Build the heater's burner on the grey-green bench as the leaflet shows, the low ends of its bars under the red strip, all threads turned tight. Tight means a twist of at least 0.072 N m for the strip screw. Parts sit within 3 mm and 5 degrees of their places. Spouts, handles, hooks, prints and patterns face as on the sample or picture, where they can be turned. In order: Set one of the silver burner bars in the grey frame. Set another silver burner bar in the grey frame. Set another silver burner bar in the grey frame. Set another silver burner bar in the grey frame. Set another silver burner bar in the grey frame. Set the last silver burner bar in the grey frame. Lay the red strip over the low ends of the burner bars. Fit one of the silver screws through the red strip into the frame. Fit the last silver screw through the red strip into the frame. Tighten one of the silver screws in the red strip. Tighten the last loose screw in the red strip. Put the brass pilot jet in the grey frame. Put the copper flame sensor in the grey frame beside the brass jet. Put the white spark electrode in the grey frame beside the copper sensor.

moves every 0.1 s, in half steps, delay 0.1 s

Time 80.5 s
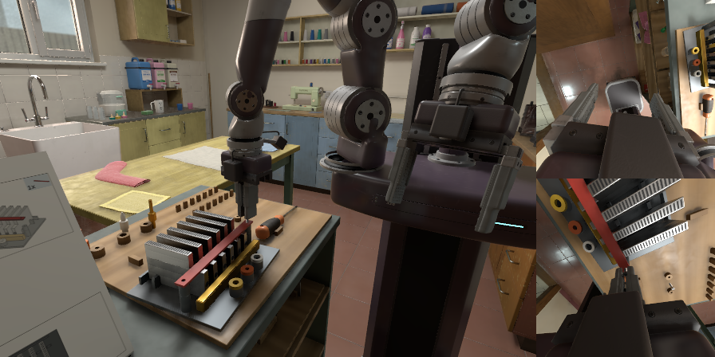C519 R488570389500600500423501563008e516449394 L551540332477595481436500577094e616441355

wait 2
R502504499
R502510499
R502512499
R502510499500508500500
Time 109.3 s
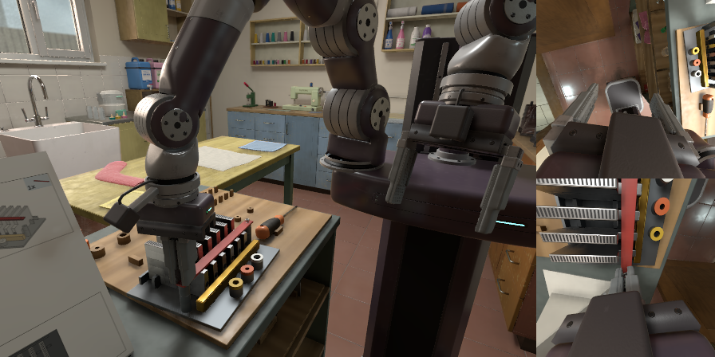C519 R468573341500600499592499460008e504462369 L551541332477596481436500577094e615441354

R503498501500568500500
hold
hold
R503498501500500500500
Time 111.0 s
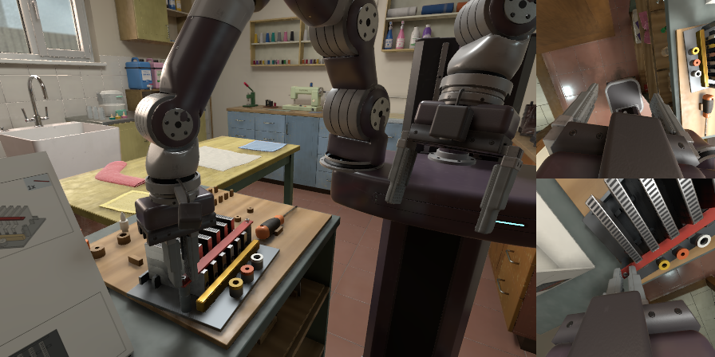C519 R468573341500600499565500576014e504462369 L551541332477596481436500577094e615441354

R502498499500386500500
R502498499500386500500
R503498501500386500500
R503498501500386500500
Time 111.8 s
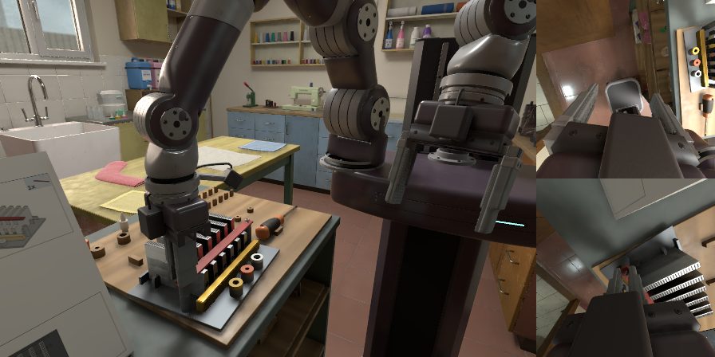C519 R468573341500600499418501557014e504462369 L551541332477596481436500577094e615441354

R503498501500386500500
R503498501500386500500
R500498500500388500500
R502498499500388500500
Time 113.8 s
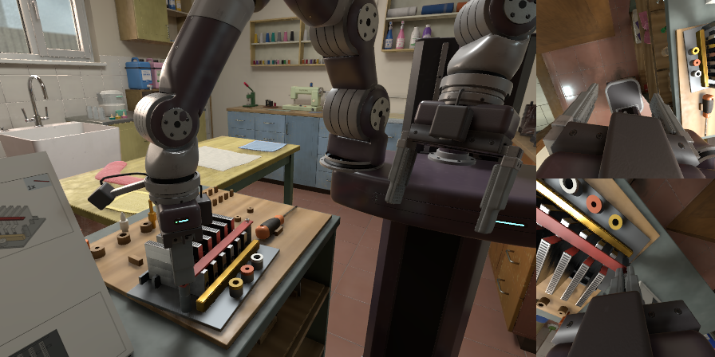C519 R468573341501600499541499409007e504462369 L551541332477596481436500577094e615441354

R500498500500588500500
R501498502500610500500
R501498502501614502500
R501498502501614502500
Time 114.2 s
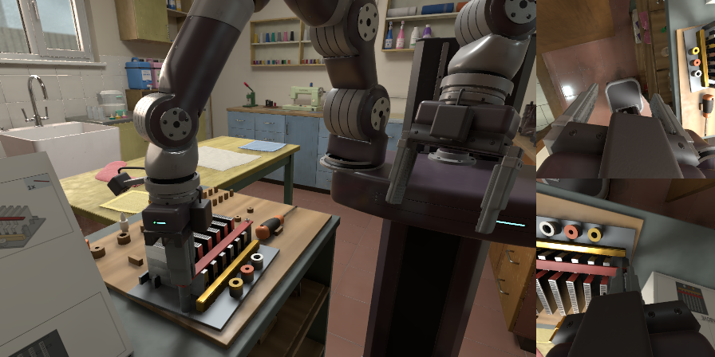C519 R468573341501600499469499405007e504462369 L551541332477596481436500577094e615441354

R501498502501614502500
R501498502500614500500
R501498502500614500500
R502498504500614500500
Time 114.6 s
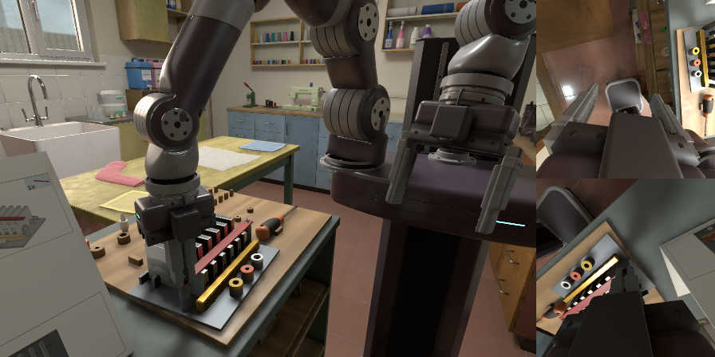C519 R468573341500600499408500460007e504462369 L551541332477596481436500577094e615441354

R502498504500614500500
R504498503500614500500
R504498503500612500500
R504498503500612500500
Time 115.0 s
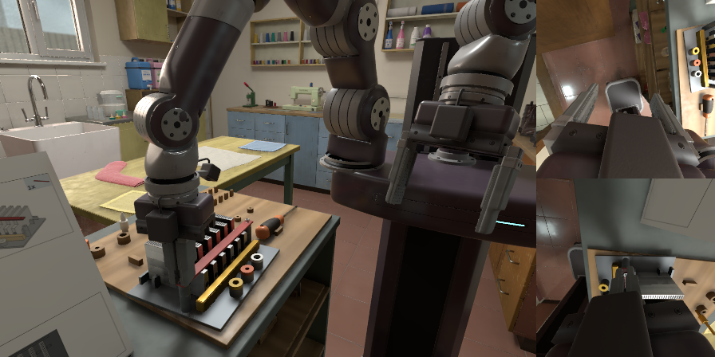C519 R468573341500600499409501541007e504462369 L551541332477596481436500577094e615441354

R504498503500614500500
R504498503500614500500
R504498503500614500500
R505498502500614500500
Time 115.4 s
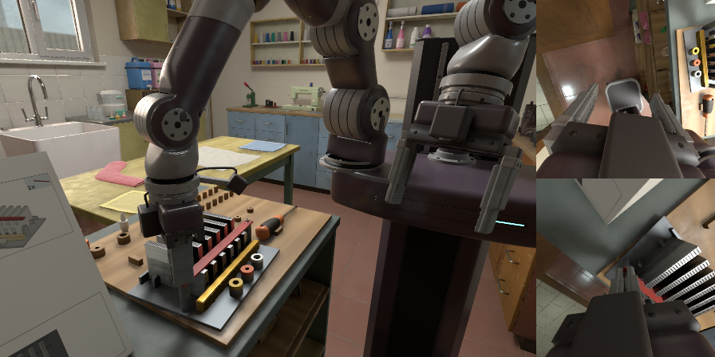C519 R468573341500600499469501595007e504462369 L551541332477596481436500577094e615441354

R505498502499614498500
R505498502499614498500
R505498502500614500500
R504498500500614500500
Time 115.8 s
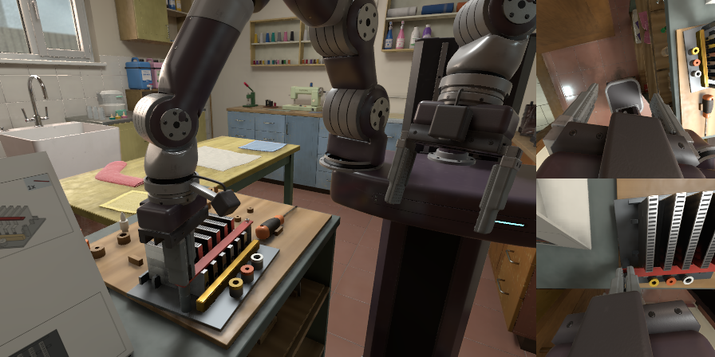C519 R468573341500600499550501587007e504462369 L551541332477596481436500577094e615441354

R504498500500614500500
R504498500500612500500
R504498500500612500500
R504498500500614500500
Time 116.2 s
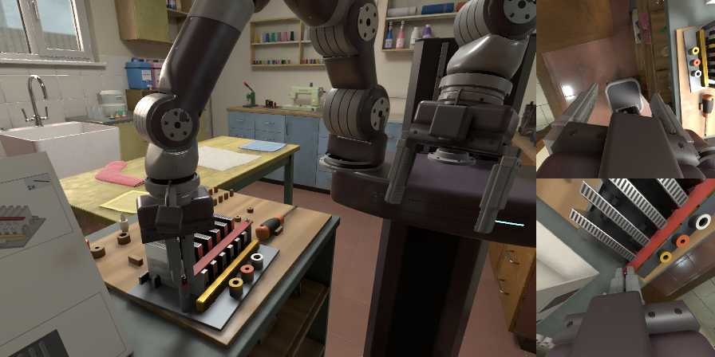C519 R468573341500600500595500532007e504462369 L551541332477596481436500577094e615441354

R504498498500614500500
R504498498498614501500
R502498499498606501500
R502498499500568500500
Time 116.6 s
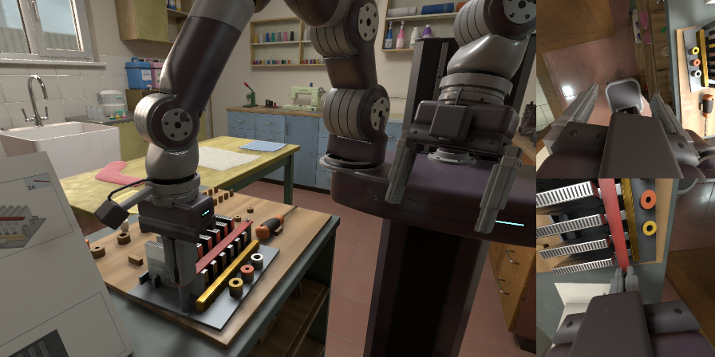C519 R468573341500600499583499443007e504462369 L551540332477596481436500577094e615441354

R502498499500526500500
hold
hold
R502498499500498500510
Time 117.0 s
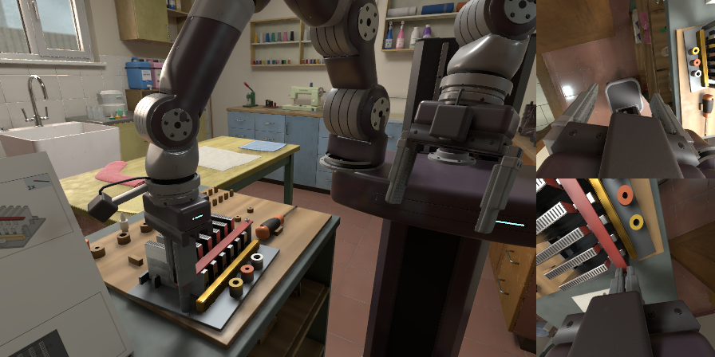C519 R468573341501600499575499434007e504462369 L551540332477596481436500577094e615441354

R502498499500500500507
hold
hold
R503498501498474501500
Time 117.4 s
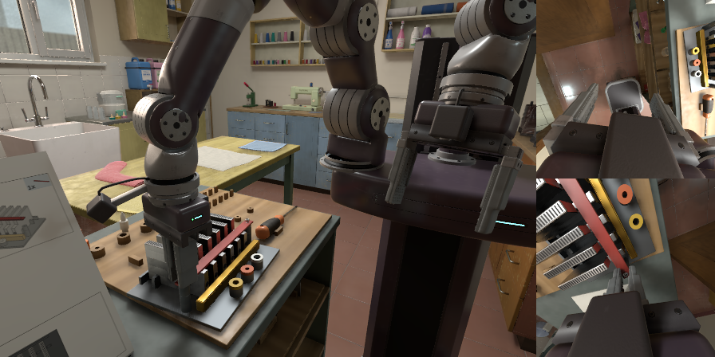C519 R468573341501600500575499434014e504462369 L551541332477596481436500577094e615441354

R503496501498430501500
R503496501500398500500
R503498501501388502500
R503498501500386500500
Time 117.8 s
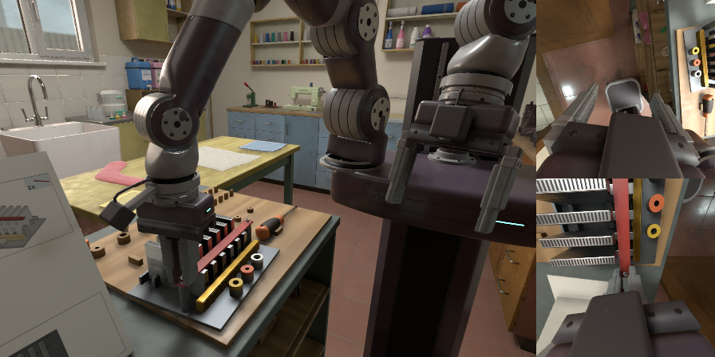C519 R468572341500600499598499482014e504462369 L551541332477596481436500577094e615441354

R503498501500386500500
R501498502500386500500
R503498501500386500500
R503498501500388500500
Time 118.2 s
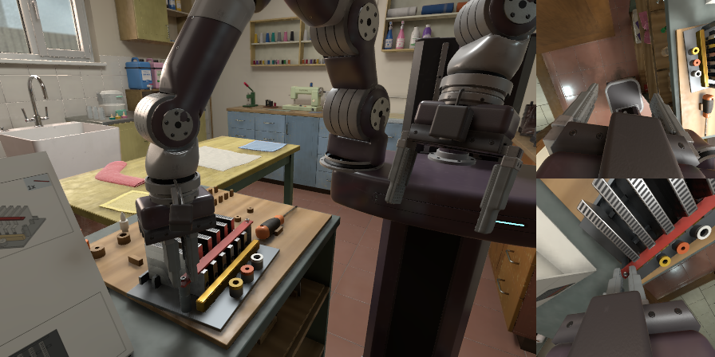C519 R468573341500600499572500569014e504462369 L551541332477596481436500577094e615441354

R503498501500386500500
R503498501500386500500
R502498499500386500500
R502498499500386500500
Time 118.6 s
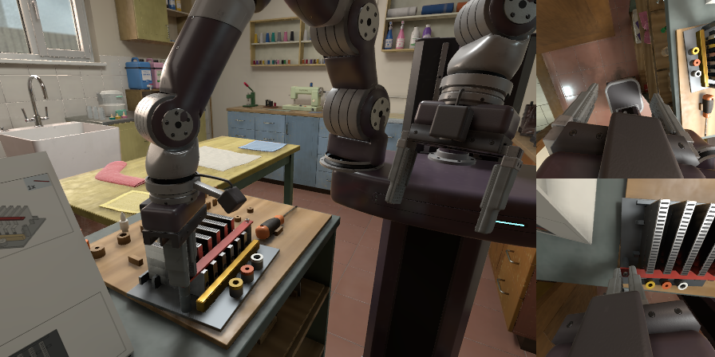C519 R468573341500600499508501600014e504462369 L551541332477596481436500577094e615441354

R503498501500386500500
R503498501500388500500
R501498502500388500500
R501498502500386500500
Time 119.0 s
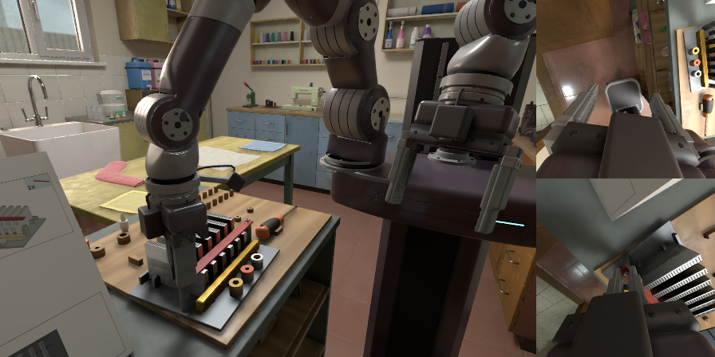C519 R468573341501600499424501565014e504462369 L551541332477596481436500577094e615441354

R503498501500386500500
R503496501500386500500
R503496501501386502500
R503498501501386502500
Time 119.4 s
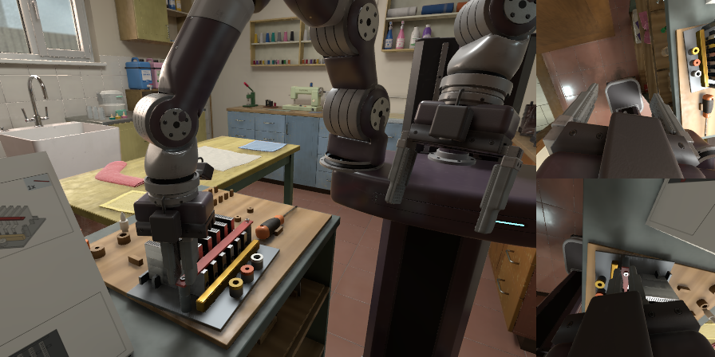C519 R468572341500600499401500487014e504462369 L551541332477596481436500577094e615441354

R503498501500386500500
R503498501500386500500
R503498501500388500500
R503498501500388500500
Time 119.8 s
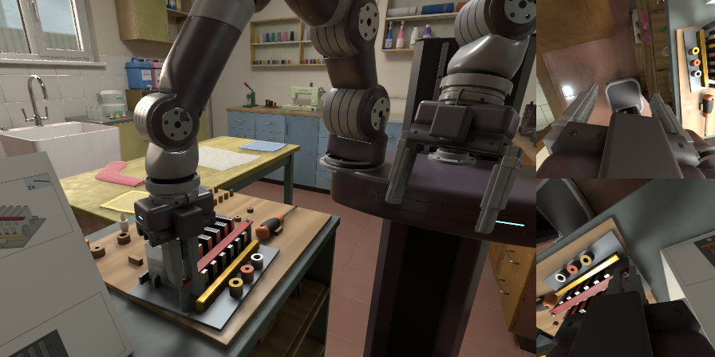C519 R468573341500600500435500424014e504462369 L551541332477596481436500577094e615441354

R502498499500386500500
R502498499500386500500
R503498501500386500500
R503498501498412501500
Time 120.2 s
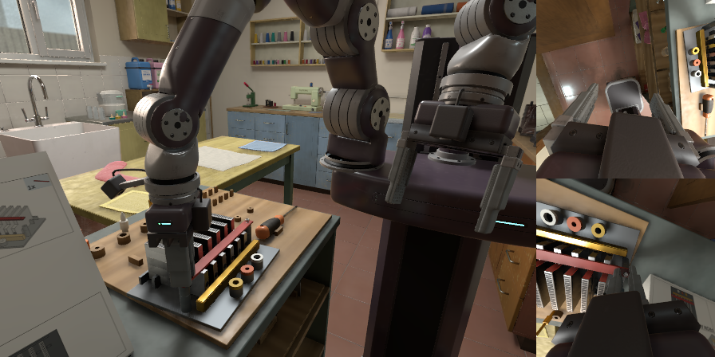C519 R468573341500600500512500401014e504462369 L551541332477596481436500577094e615441354

R503498501498456501500
R501498502500488500500
hold
R503498501500500500486
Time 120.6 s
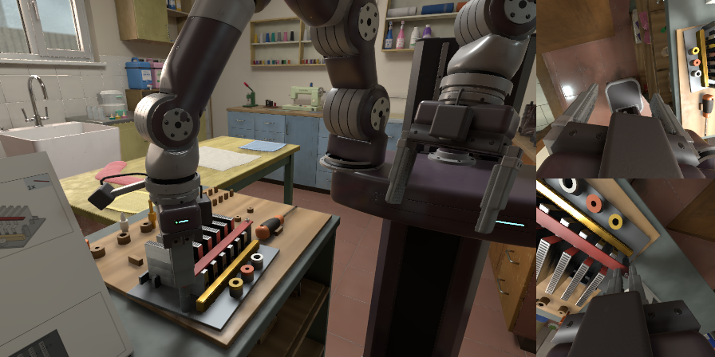C519 R468573341500600499541499409014e504462369 L551541332477596481436500577094e615441354

hold
hold
hold
R503498501500526500500
R503498501500570500500
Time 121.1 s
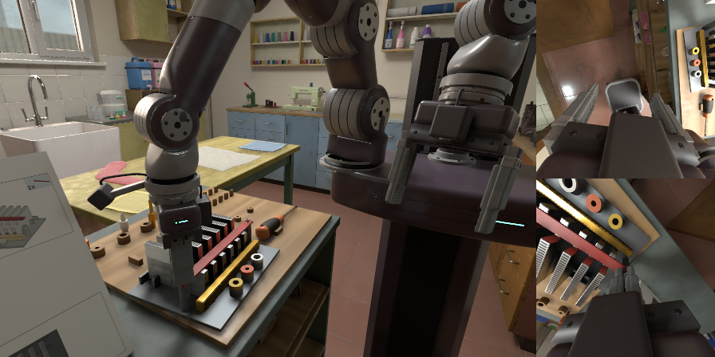C519 R468573341500600499540499408008e504462369 L551541332477596481436500577094e615441354

R503498501500602500500
R503498501500612500500
R503498501500614500500
R503498501500614500500
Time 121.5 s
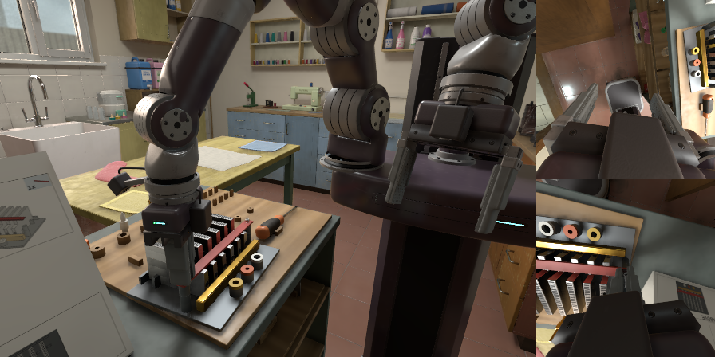C519 R468573341500600499468499405008e504462369 L551541332477596481436500577094e615441354

R503498501500612500500
R503498501500612500500
R503498501500614500500
R503498501500614500500
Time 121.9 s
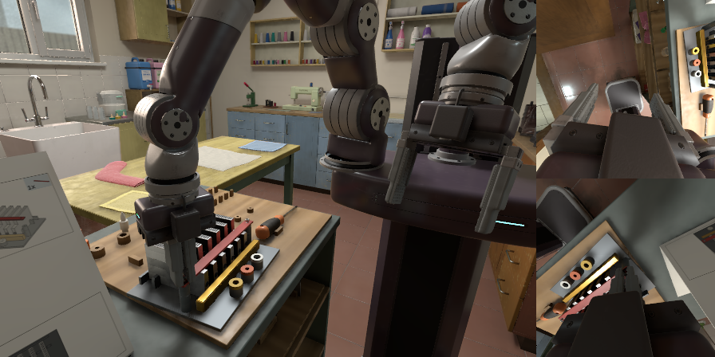C519 R468573341500600499409500459008e504462369 L551541332477596481436500577094e615441354

R503498501500614500500
R503498501500614500500
R503498501500614500500
R503496501500614500500
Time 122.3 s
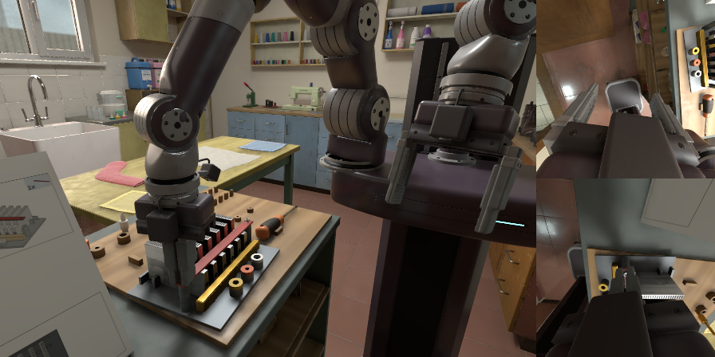C519 R468573341500600499409501541008e504462369 L551541332477596481436500577094e615441354

R503496501500614500500e496494497 Le500502500
R503498501500614500500
R503498501500612500500
R503496501500612500500
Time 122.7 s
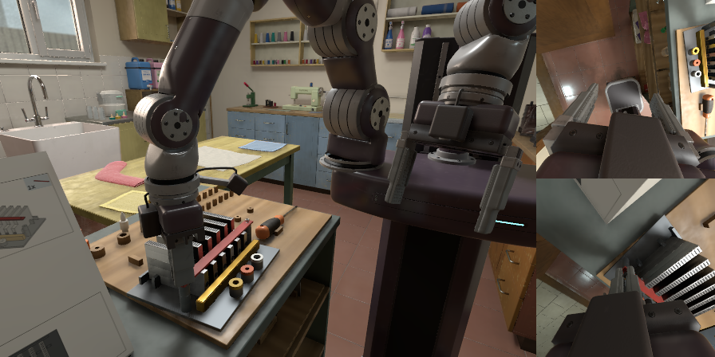C519 R468573341500600499460501591008e504462369 L551540332477596481436500577094e615441354

R503496501500614500500
R503496501500614500500
R503496501500614500500
R503496501500614500500
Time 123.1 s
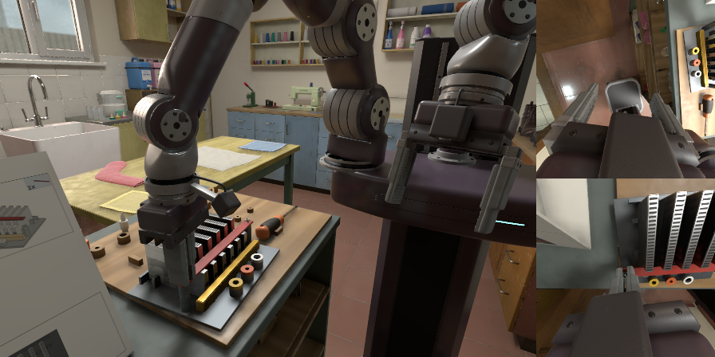C519 R468573341501600499550500587008e503462369 L551541332477596481436500577094e615441354

R503496501500614500500
R503498501499614503500
R503498501501614502500
R503498501500614500500
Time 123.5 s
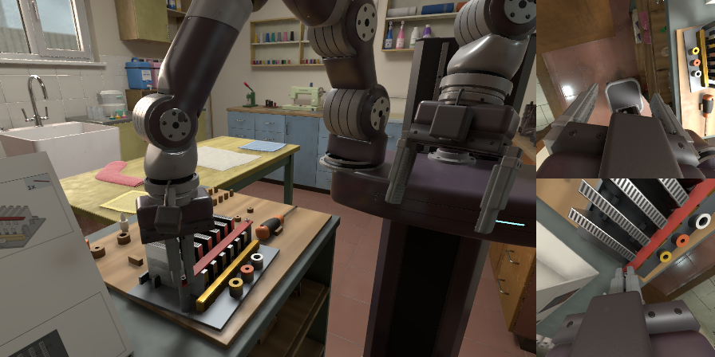C519 R468573341500600499598500522008e504462369 L551540332477596481436500577094e615441354

R503498501500614500500
R503498501500614500500
R503498501500590500500
R503498501500546500500
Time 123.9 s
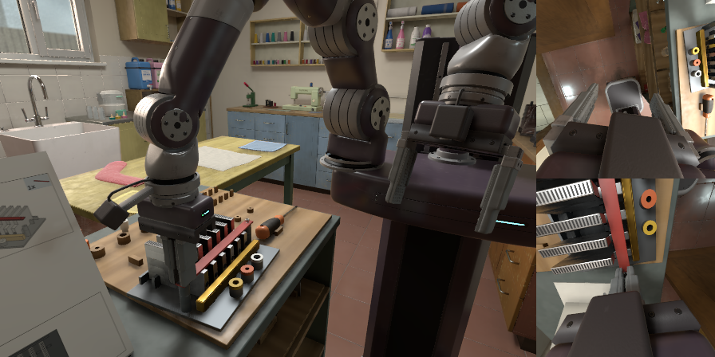C519 R468573341501600499583499444008e503462369 L551541332477596481436500577094e615441354

hold
hold
R503498501500500500510
R503498501500500500509
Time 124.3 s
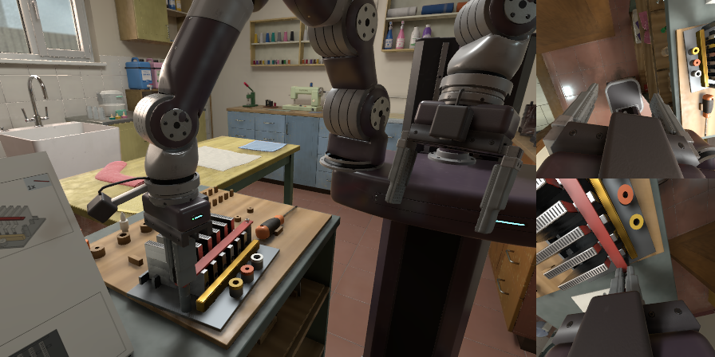C519 R468573341501600499576499435008e503462369 L551541332477596481436500577094e615441354

hold
hold
hold
hold
R503480501
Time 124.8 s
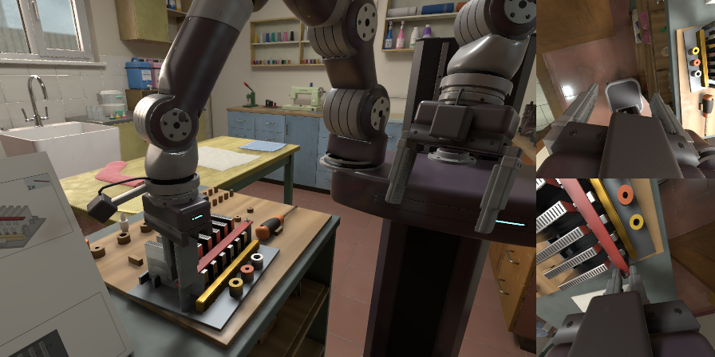C519 R468573341501600499576499435017e503462369 L551541332477596481436500577094e615441354

R504460503
R508438512501492502500
R513428527501482502500
R526446554500464500500
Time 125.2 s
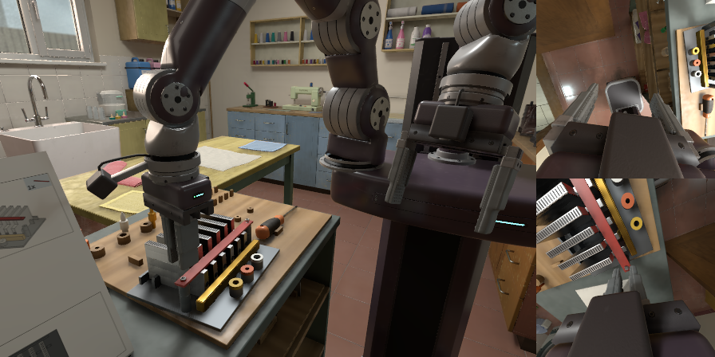C519 R469562344500600499580500439017e509455374 L551541332477596481436500577094e615441354

R538472579500448500500
R543488590500440500500
R544496592502438499500
R547498593502438499500
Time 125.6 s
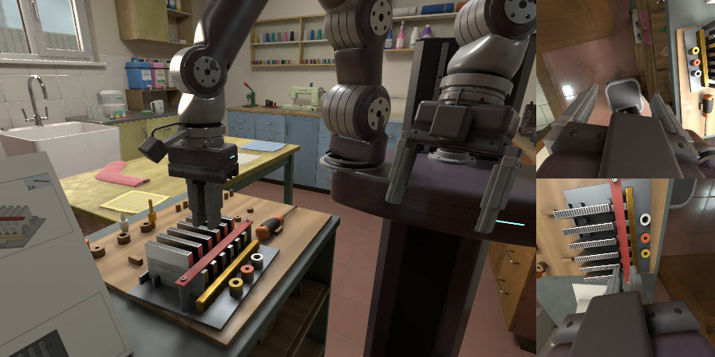C519 R477558362499600498597500476017e517448385 L551540332477596481436500577094e615441354

R547498593502438499500
R544500592502438499500
R542506588502438499500e527488534
R537526573502448499500e496494520 Le497500499
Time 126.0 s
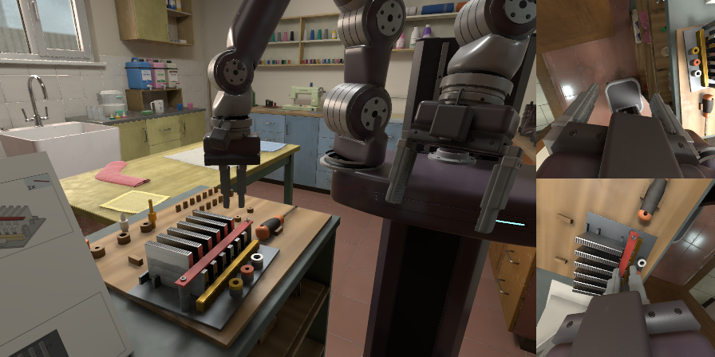C519 R485558381500600498598501521017e525445394 L551540332477596481436500577094e615440354

R528548553502462499500
R516552528502480499500
R507540510
R504522503
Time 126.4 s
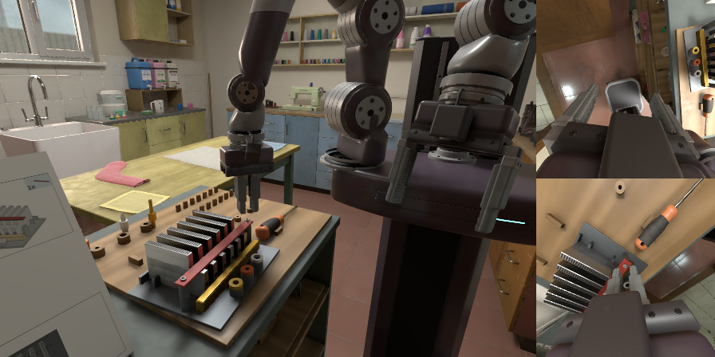C519 R489568388500600498593500538017e518447395 L551540332477596481436500577094e615440354

hold
hold
hold
hold
hold
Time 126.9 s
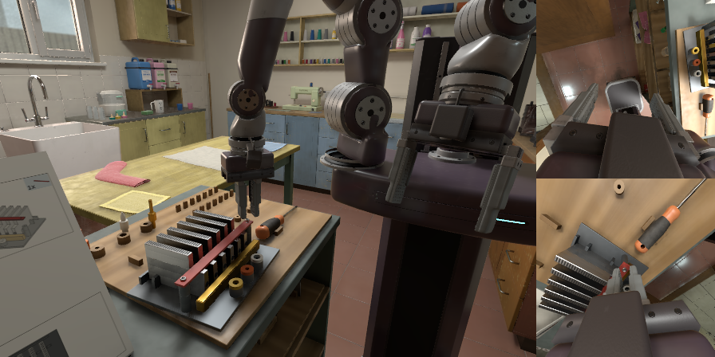C519 R489569389500600499593500537017e517448395 L551540332477595481436500577094e615440354

hold
hold
R499500498
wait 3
R502504499
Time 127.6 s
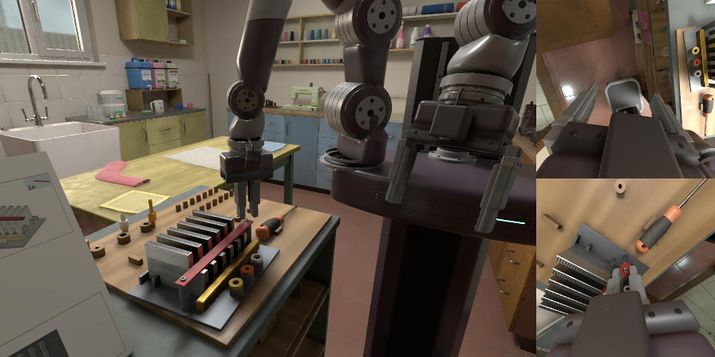C519 R489569388500600499593500537017e517448394 L551540332477595481436500577094e615440354

R500512500
R500514500
R500512500501492502500
R500506500501456502500
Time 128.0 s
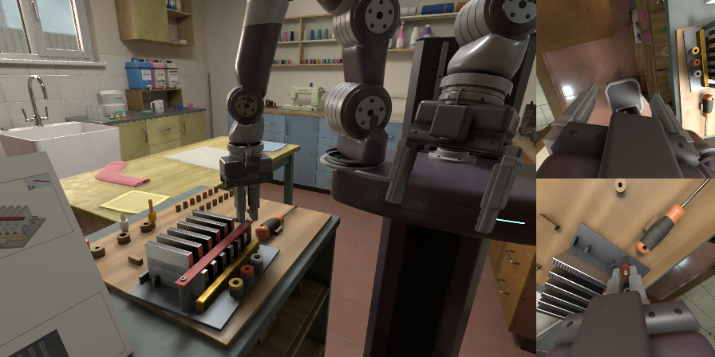C519 R488572388500600499592500539017e514450394 L551540332477595481436500577094e615440354

R501502502500418500500
R503500501500398500500
R502498499500394500500
R502498499501394502500
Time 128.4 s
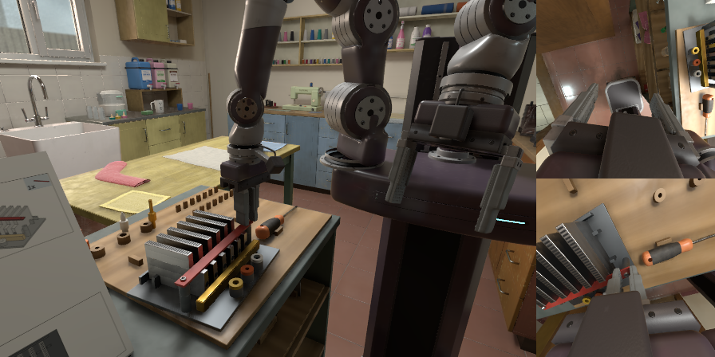C519 R488573389500600499547501588017e513450394 L551540332477595481436500577094e615440354

R502498499501394502500
R502498499500394500500
R502498499502394499500
R501498502500394500500
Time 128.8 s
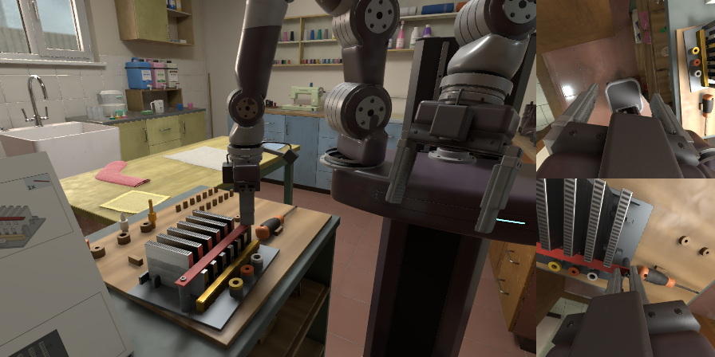C519 R488573389500600499481501598017e514450394 L551540332477595481436500577094e615440354

R503498501500396500500
R502500499500396500500
R502500499500394500500
R502498499500394500500
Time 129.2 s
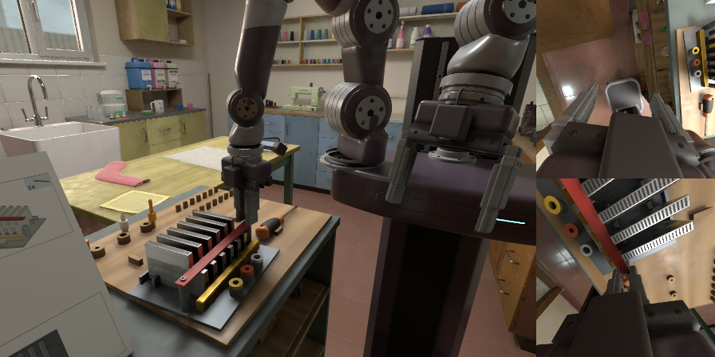C519 R488573389500600499413500548017e513450394 L551540332477595481436500577094e615440354

R502498499501394502500
R502498499501394502500
R503498501500394500500
R501498502500394500500
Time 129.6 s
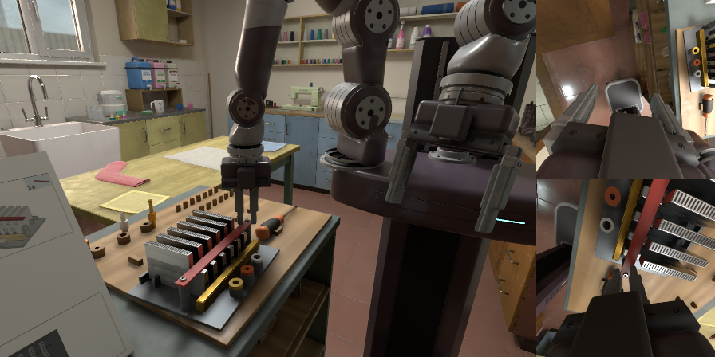C519 R488573389500600499404500473017e513450394 L551540332477595481436500577094e615440354

R500498500500394500500
R502498499500394500500
R502498499500396500500
R502500499501396502500
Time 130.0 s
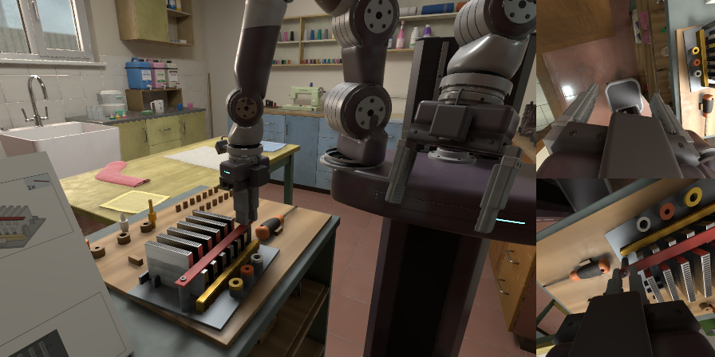C519 R488573389500600500450500413017e513450394 L551540332477595481436500577094e615440354

R502500499501402502500
R503498501500438500500
R503498501500476500500
R502498499
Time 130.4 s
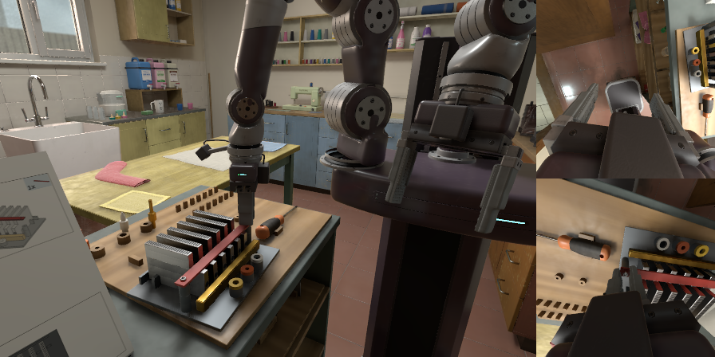C519 R488573389500600500495500400017e513450394 L551540332477595481436500577094e615440354

R502498499500500500484
hold
hold
hold
R502498499500508500500
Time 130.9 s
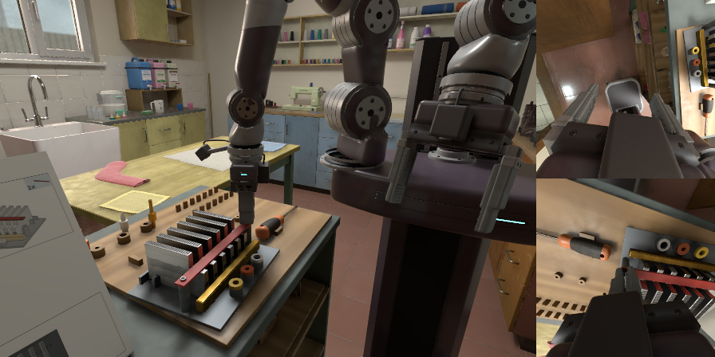C519 R488573389500600500496500400008e513450394 L551540332477595481436500577094e615440354

R502498499500546500500
R502498499500588500500
R502498499500610500500
R502498499500614500500
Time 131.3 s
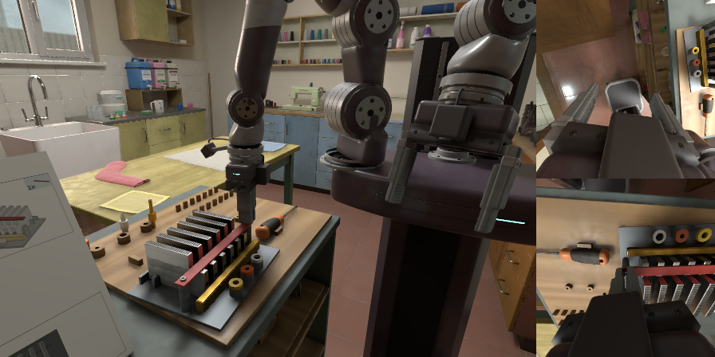C519 R488573389500600500454500411008e513450394 L551540332477595481436500577094e615440354

R501498497500614500500
R501498497500614500500
R501498497500614500500
R501498497500614500500
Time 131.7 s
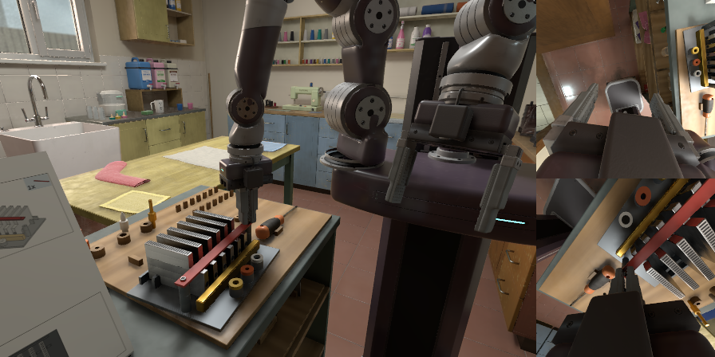C519 R488573389500600500403500475008e513450394 L551540332477595481436500577094e615440354

R499498498501612502500
R499498498500612500500
R499498498498614501500
R499498498499614503500
